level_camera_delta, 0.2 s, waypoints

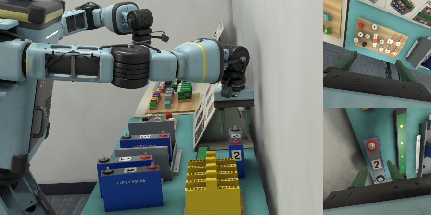R 170 454 1376, -1 100 1, -99 -1 12, 56. L -90 367 1806, 0 100 1, 1 1 -100, 110. Base. Camera 572, -2 26 97, 100 9 0

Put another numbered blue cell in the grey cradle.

R502523499500500500500 L500500500
